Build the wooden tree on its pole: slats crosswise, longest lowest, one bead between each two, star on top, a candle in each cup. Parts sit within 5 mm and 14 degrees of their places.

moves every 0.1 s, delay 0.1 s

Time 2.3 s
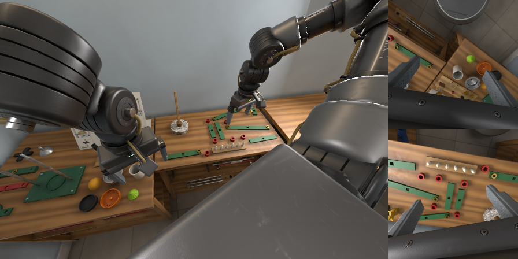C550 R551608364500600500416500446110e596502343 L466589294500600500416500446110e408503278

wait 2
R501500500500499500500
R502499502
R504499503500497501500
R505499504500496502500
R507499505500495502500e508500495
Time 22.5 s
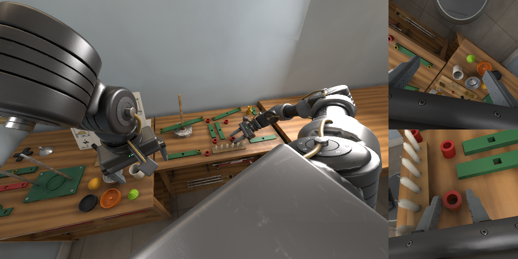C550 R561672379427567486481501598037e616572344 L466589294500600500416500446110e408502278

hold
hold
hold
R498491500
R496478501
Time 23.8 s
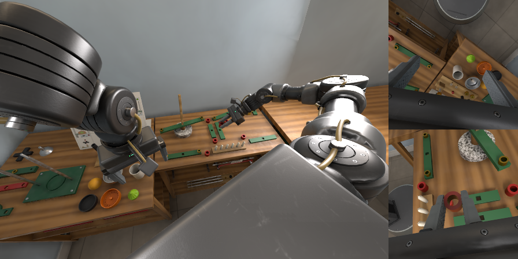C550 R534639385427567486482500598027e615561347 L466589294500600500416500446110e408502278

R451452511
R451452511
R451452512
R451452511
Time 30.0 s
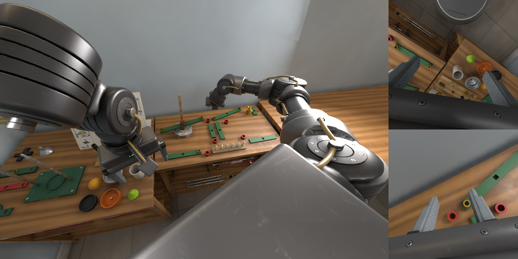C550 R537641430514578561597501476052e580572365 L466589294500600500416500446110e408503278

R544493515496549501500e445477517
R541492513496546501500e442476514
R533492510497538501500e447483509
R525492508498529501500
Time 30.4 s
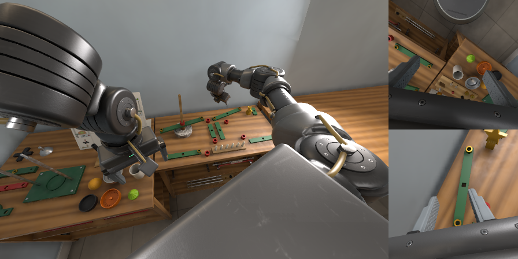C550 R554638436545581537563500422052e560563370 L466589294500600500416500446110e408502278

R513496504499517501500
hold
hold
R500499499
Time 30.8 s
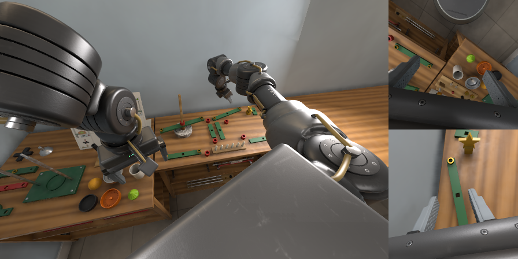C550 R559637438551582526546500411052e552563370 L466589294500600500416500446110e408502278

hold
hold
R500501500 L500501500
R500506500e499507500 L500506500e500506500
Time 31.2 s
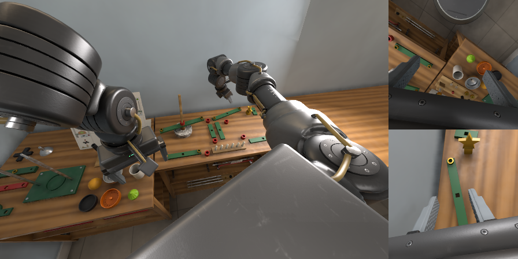C550 R559637438551582526546500411052e552563370 L466589294500600500416500446110e408503278

R500514500e499515500 L500514499e500514500
R500522500e499522500 L500522499e500522500
R500527500e498525500 L500527500e500526501
R499529500e498527500 L500528500e500527502
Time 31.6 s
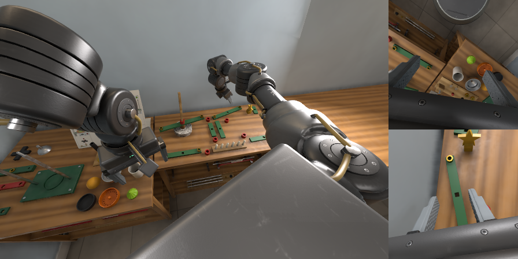C550 R559638438551582526546500411052e552564370 L466590294500600500416500446110e408503279

R499526500e499526500 L500526500e500525501
R500523500e500524500 L500523500e500523500
R501523499e500524500 L500524499e500524500
R501522500e500523500 L500522500e500523500
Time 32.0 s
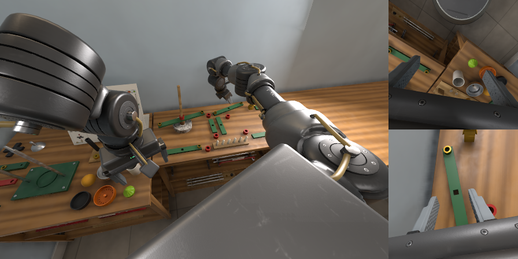C550 R559639438551582526546500411052e552564370 L466591294500600500416500446110e408504279

R500521500e500522500 L500521500e499522499
R499516500e501519500 L500516500e499519497
R500509500e501512500 L500509499e499511497
R500502500
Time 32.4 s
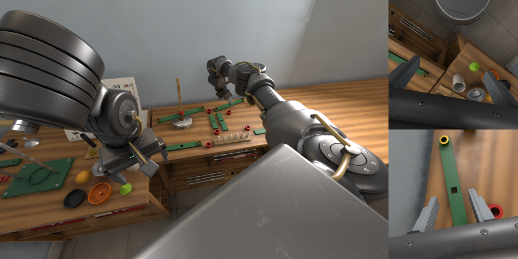C550 R559638438551582526546500411052e552564370 L466589294500600500416500446110e408503278

hold
R500500499
hold
hold
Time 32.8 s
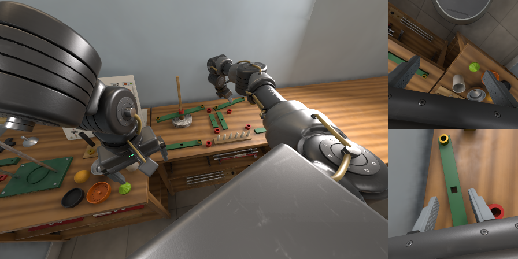C550 R559637438551582526546500411052e552563370 L466589294500600500416500446110e408503278

R500509499
R501517499
R501522499500500499500
R500520500
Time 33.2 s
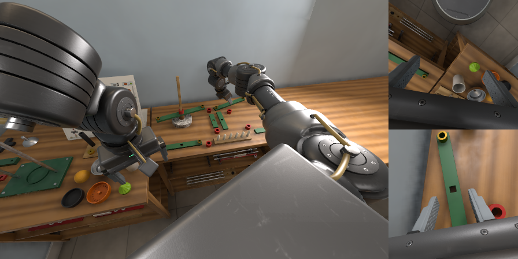C550 R559641438551582526546500411052e551567370 L466589294500600500416500446110e408503278

R499516500
R499510500501500500466
R500505500
L500500500
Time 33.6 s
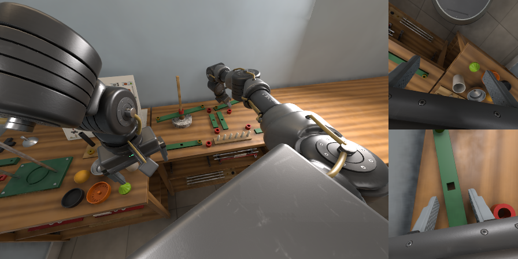C550 R559647437552581526546500411044e549570369 L466589294500600500416500446110e408503278

R500500500
hold
hold
R500498500
R499488499500499500500
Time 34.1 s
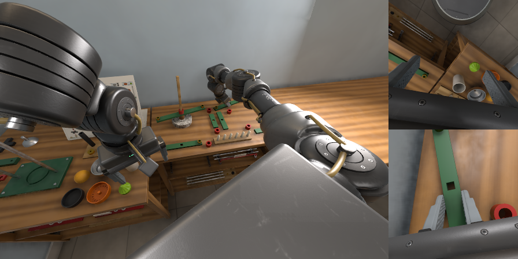C550 R559647438552581527546500411029e549570369 L466589294500600500416500446110e408503278

R496476497500497500500
R487469493500493501500e519474504
R480468488500489500500e520464503
R474467482499485500500e517457502 Le500499499
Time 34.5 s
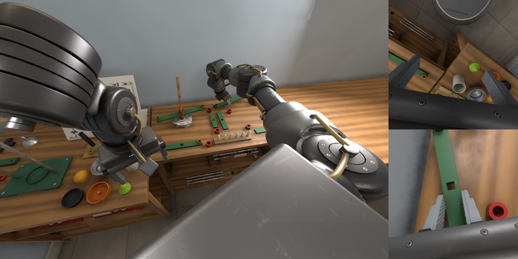C550 R556638436549582530552501414029e556560370 L466589294500600500416500446110e408503278

R469463478499482499500e515452500 Le500498499
R464459475499479500500e511447497
R461457473499477500500e505443494
R460456473499477500500e499442491
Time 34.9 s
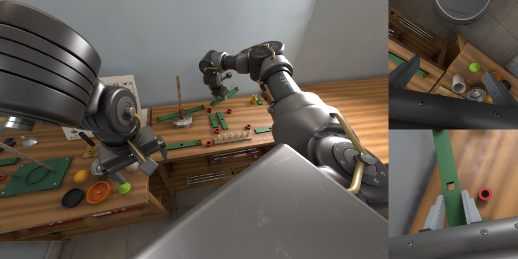C550 R541621426538582543575500434029e561540369 L466589294500600500416500446110e408502278

R459456473500477500500e495443488
R459456473500477500500e495451487
R459456473499477500500e498460487
R458456474499477500500e497462486
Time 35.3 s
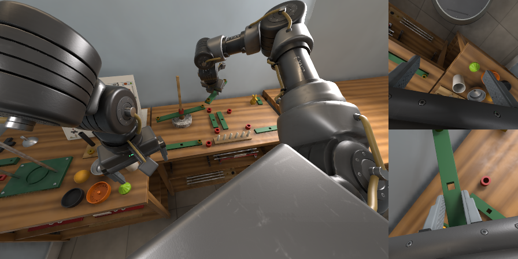C550 R526604415523582553592500460029e561520365 L466589294500600500416500446110e408502278

R458456474500477500500e495461484
R458456473500476500500e497463483
R457456472500475500500
R457457473500473500500
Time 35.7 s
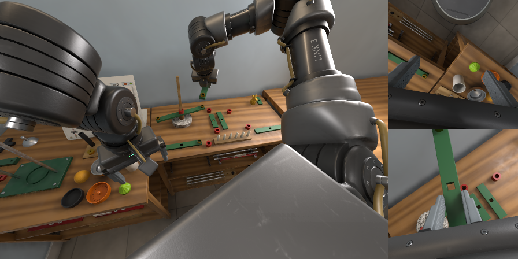C550 R509587405505582557600500491029e560506358 L466589294500600500416500446110e408502278

R458459474500470500500
R462465477499470500500 L500500500
R470474483499475500500
R480484489500482500500
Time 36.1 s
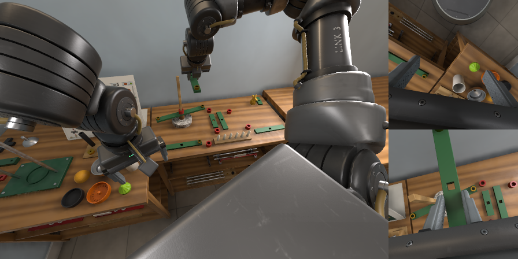C550 R495574396486582555596499526029e563501354 L466589294500600500416500446110e408502278

R490492495
R496497498500497501500
hold
R500500500
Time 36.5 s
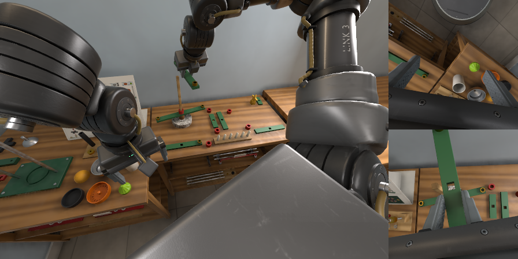C550 R491571394479582553593500538029e565500354 L466589294500600500416500446110e408502278

hold
hold
R491501500e490496498
R483502499
R478503498
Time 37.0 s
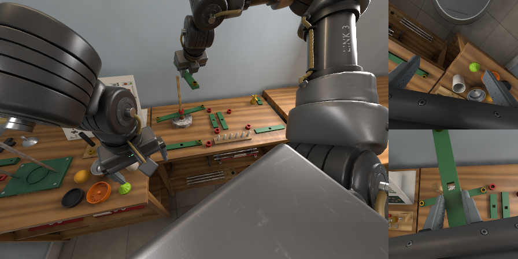C550 R488572394479582553593500537029e561499354 L466589294500600500416500446110e408502278

R480504498
R487504499
R495504500
R500504500
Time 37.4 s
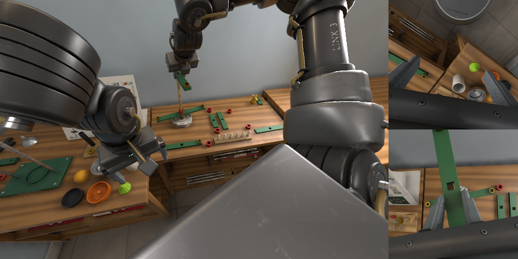C550 R483573394479582553593500537029e556500354 L466589294500600500416500446110e408502278

R501504500
hold
R500501500
hold
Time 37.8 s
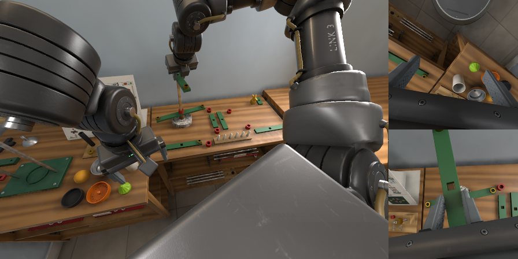C550 R483574394479582553593500538029e556500355 L466589294500600500416500446110e408502278

hold
hold
R500512499
R501526499
R501540500
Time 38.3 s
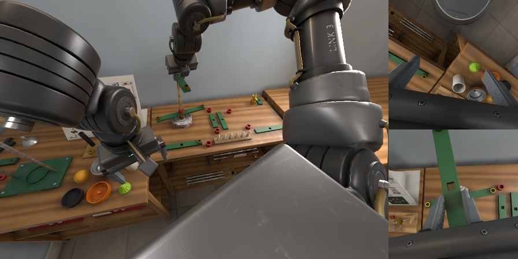C550 R483577394479582553593500537029e555503357 L466589294500600500416500446110e408502278

R501547500e491524514
R500551500e488526514
R500551500e489529514
R501552499e492540517
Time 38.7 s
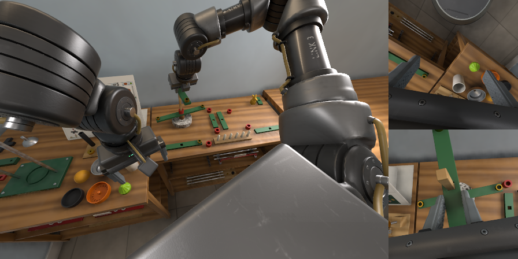C550 R483596394479582553593500537029e551513362 L466589294500600500416500446110e408502278

R501550500e494541516
R501548500
R501544500
R501533500
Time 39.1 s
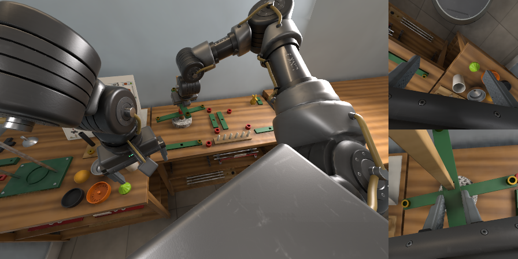C550 R483618394478582553593500538029e549528367 L466589294500600500416500446110e408502278

R501522500
R501509500
R501503500
hold
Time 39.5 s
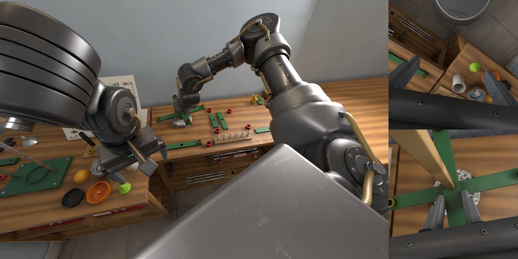C550 R483624394478582553593500538029e548532369 L466589294500600500416500446110e408502278

hold
R501500500500501500514
R501499499
R504492496500500499500
R507485493501498500500
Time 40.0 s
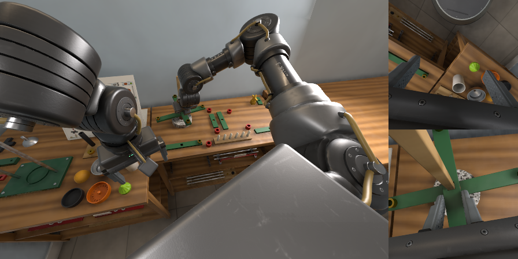C550 R483624394479582553593500537042e548532368 L466589294500600500416500446110e408502278

R513484498504494502500
R520489505506490503500
R524494513507488504500e562520499
R523496518507488504500e563526496
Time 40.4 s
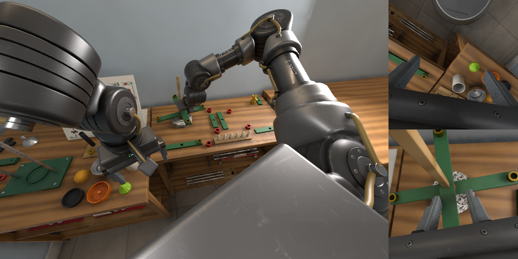C550 R489618394472578556589500546043e564533368 L466589294500600500416500446110e408502278

R518497527507488505500
R510496533507487505500
R503496531507489505500
R500497525506491504500
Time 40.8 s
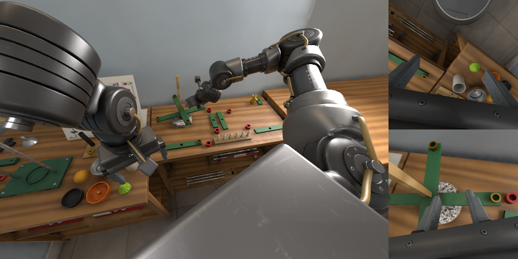C550 R495617405458571557580500560043e584542365 L466589294500600500416500446110e408502278

R499499514
hold
hold
hold
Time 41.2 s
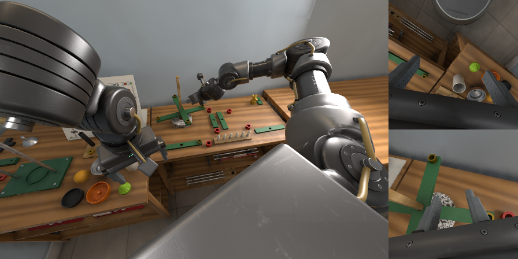C550 R495616410453567557576500564043e587544364 L466589294500600500416500446110e408502278

hold
B500500499
B500500490
B500500474
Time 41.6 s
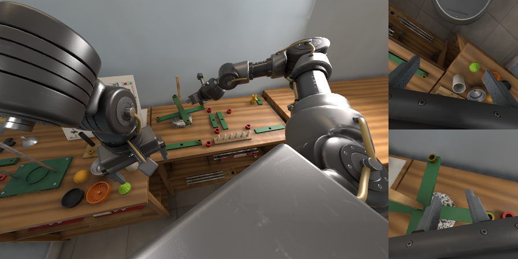C550 R495617409453567557576500564043e587544364 L466589294500600500416500446110e408502278

L501500500 B500500455
R503500500 B500500442
R504500500 B500500433
B500500432
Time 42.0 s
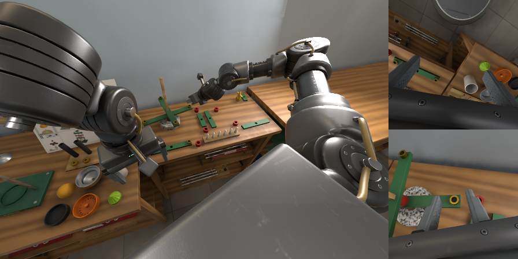C550 R496617409453567557577500564043e587544364 L466589294500600500416500446110e408502278

B500500439
B500500451
B500500467
R498500500 B500500485
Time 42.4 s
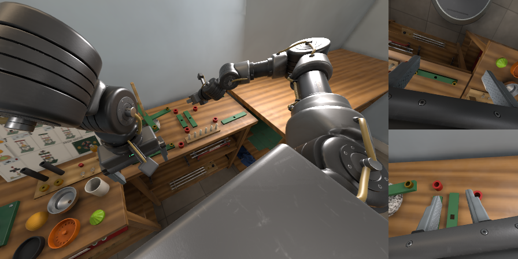C550 R496617409452567557576500564043e586544364 L466589294500600500416500446110e408502277

R496500500
hold
hold
hold
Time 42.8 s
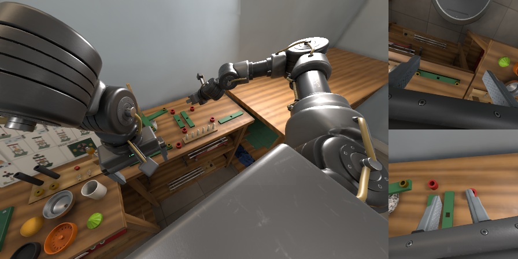C550 R495617409453567557577500564043e587544364 L466589294500600500416500446110e409502278

hold
hold
hold
R488506502500497500509 L495508506498493498460
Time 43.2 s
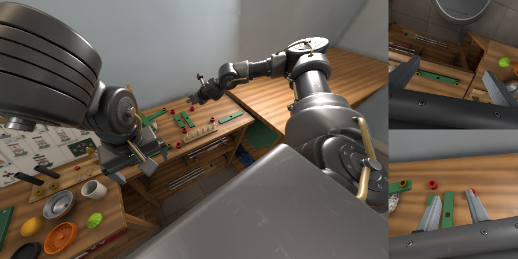C550 R495617409453567557577500564043e586544364 L466589294500600500416500446110e408502278

R474514506500493500500 L490518513495485496460
R457524510500488500500 L484530522492475493460
R447529513500485500500 L480537529491468490460
R443532513500484500500 L478541533491463488461
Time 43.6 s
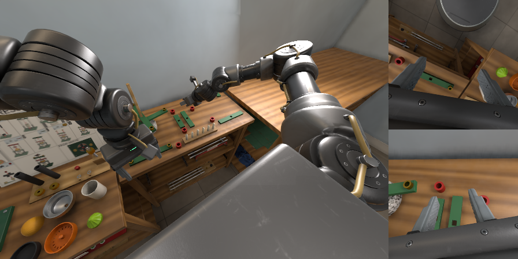C550 R481625413445567549567500574052e575549368 L461599301510599492436500423076e399515281

R446529512500485501500 L478542534493462487500
R457523509500488501500 L478542534495462486500
R470516506501491501500e468512503 L479542535496463485500
R484508503 L479541537498463485500
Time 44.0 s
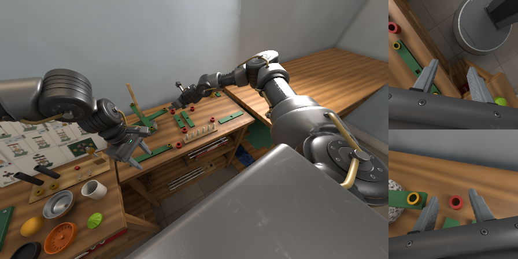C550 R463634417437567539553500585052e559556370 L452616315533594494482500402052e385537279

L478541539500462485500
R500499500500500500500 L478539538503463485500
L479536536504466487500
L483529529505472490500
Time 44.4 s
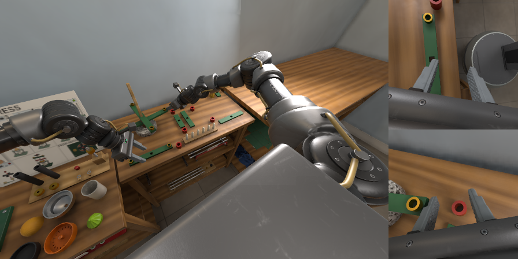C550 R462635417436567539552500586052e557556371 L443632330549586515532499405052e374559271

L488518521504481493500
L494509511503490496500
L499502505
hold
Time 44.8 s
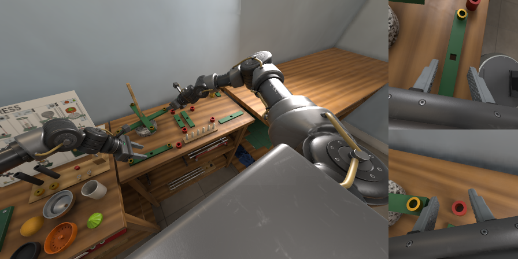C550 R462635417436567539552500586052e557556371 L440637335551582527548499412052e371566267

L501498501501500500500
L500499500
hold
R502503500
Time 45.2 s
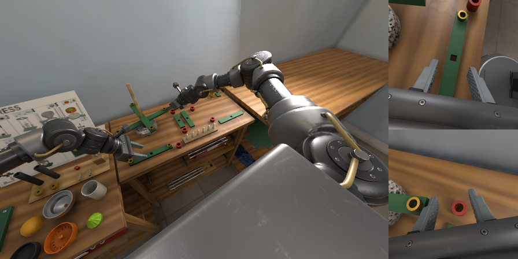C550 R462635417436567539552500586052e557556371 L440637335551582528548500412052e371566266

R505510500
R506519501
R504525501
R501523500
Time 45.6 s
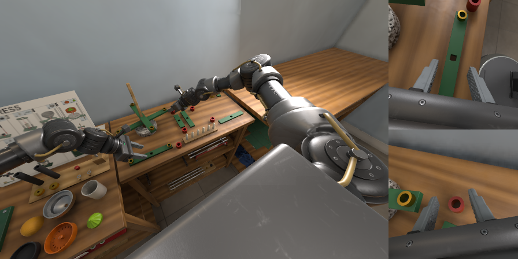C550 R463643418437567538552500586052e557561370 L440637335551582528548500412052e371566266

R500517499
R500509499500500500466
hold
hold
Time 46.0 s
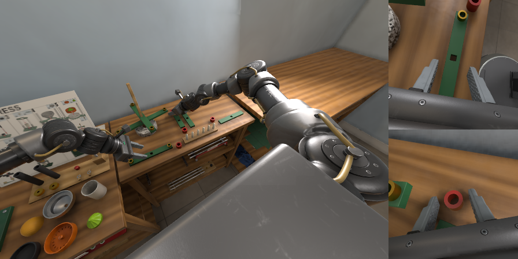C550 R463646417437567538552500586043e556564370 L440637335551582528548500412052e371566266

hold
hold
hold
R500492500
R499479500
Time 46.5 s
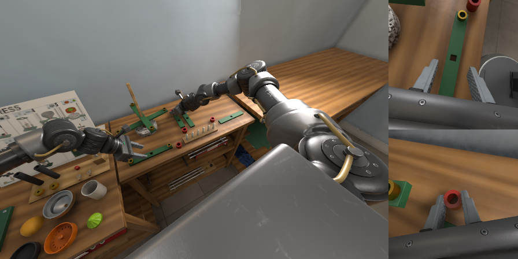C550 R463646417437567538552500586027e556563370 L440637335551582528548500412052e371566266

R497461498
R494445495500501500500
R490435493500502500500e504458500
R488434491500502500500e499456499
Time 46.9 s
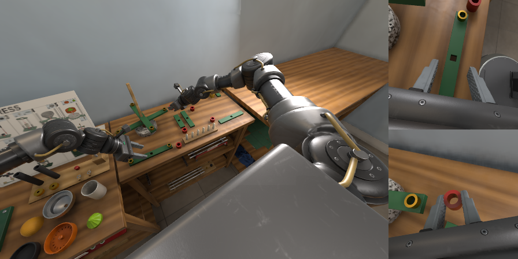C550 R462629416437567539553500585027e559551371 L440637335551582528548500412052e371566266

R484434488500503500500
R479436484500504500500
R473439480499505499500
R468443476500506499500
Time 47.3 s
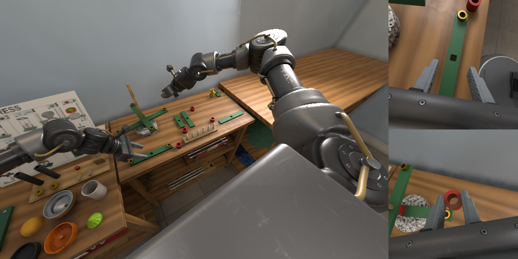C550 R455604411438566542557500582027e555536369 L440637335551582528548500412052e371566266

R463448473500507499500
R460454470500508500500e454462486
R458457468500509500500
R458459467500509500500
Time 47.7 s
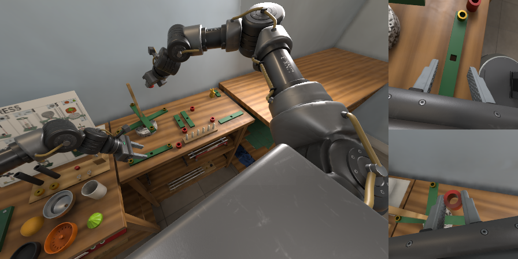C550 R440584400443567548564500577027e538521364 L440637335551582528548500412052e371566266

R464465471500508500500
R472474479500506500500
R483484487
R493493495500501500500
